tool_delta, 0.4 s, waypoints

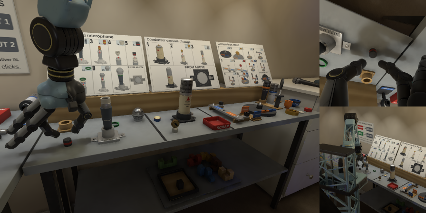R -292 244 454, -19 97 16, -77 -5 -64, 31, tips 0 -30 175, 30 124 157, 0 25 177, -30 123 158. Camera 293, 1 33 95, 100 -3 0

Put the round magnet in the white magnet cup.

R514501506500500500503t500500501i500500500m500503501r500501499
